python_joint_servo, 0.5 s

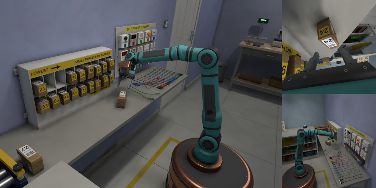R joints 16 10 98 44 85 -112, 730 -27 127, 5 70 -71, -100 6 0, 67. Base. Camera 386 1201 728, 15 -88 -46, -97 -21 9
arm.servo_j([0.272, 0.172, 1.719, 0.766, 1.481, -1.947])
arm.gripper.move(0.067)
base.move(0.000, 0.000, 0.000)

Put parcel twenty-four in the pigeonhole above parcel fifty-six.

arm.servo_j([0.280, 0.240, 1.661, 0.698, 1.618, -2.110])
